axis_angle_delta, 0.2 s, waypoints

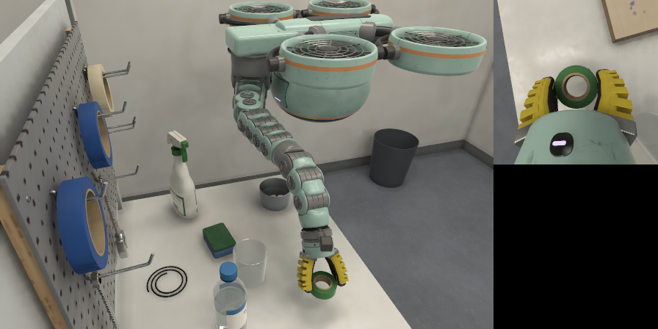R 267 621 73, 3 59 -81, 100 -5 1, 56. Camera 575 1078 736, -23 -80 -55, -96 28 0

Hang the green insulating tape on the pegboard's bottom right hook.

position: 0.0 0.1 2.4; rotation: 0.93 0.06 0.36 0.2; gripper: 4.6
